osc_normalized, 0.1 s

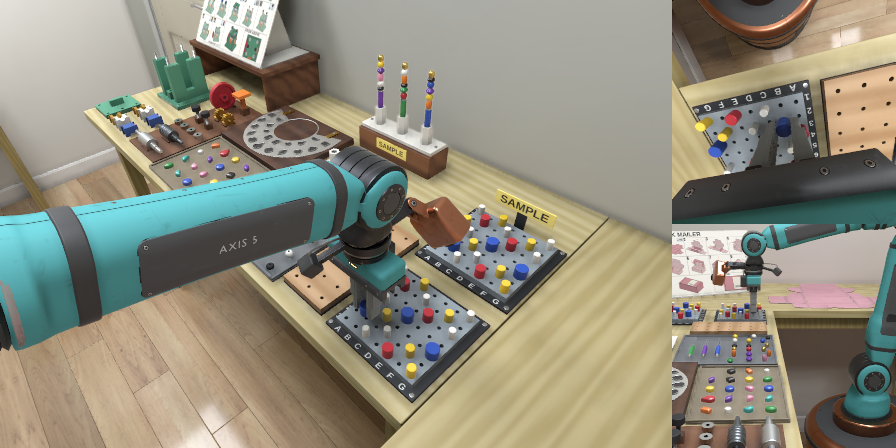R 502 41 33, 0 0 -100, -8 100 0, 19. Camera 232 -296 565, 42 64 -65, 80 -59 -6

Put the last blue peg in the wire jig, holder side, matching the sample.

[-0.001, 0.000, -0.007, 0.000, 0.000, 0.000, 1.00]
